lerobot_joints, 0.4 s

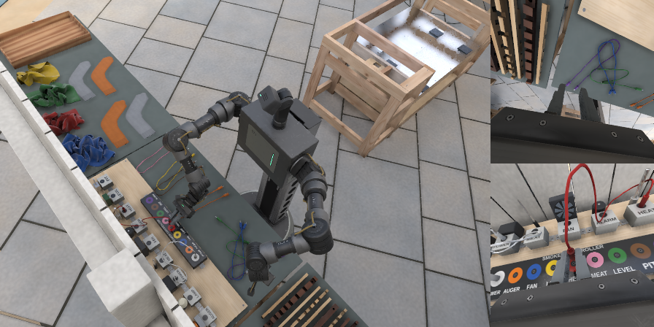R joints 93 2 -127 101 -60 -59 9, 618 -66 102, 82 3 -57, 3 -100 0, 12. L joints 124 42 -139 91 -80 39 -45, 465 429 242, -33 -6 -94, 17 -98 0, 27. Torso joints 775. Base. Camera 923 640 1745, -41 -38 -83, -77 63 9
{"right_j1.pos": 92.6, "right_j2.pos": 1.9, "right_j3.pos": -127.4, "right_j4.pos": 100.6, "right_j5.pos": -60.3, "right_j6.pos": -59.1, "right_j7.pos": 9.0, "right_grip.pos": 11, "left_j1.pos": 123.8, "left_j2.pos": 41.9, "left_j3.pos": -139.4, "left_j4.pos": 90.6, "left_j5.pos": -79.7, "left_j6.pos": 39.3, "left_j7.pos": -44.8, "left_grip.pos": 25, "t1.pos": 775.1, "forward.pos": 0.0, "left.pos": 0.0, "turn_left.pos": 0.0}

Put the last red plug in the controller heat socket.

{"right_j1.pos": 91.3, "right_j2.pos": 1.0, "right_j3.pos": -128.0, "right_j4.pos": 99.0, "right_j5.pos": -58.9, "right_j6.pos": -59.9, "right_j7.pos": 8.2, "right_grip.pos": 0, "left_j1.pos": 123.8, "left_j2.pos": 41.9, "left_j3.pos": -139.5, "left_j4.pos": 90.5, "left_j5.pos": -79.7, "left_j6.pos": 39.3, "left_j7.pos": -44.9, "left_grip.pos": 25, "t1.pos": 775.0, "forward.pos": 0.0, "left.pos": 0.0, "turn_left.pos": 0.0}
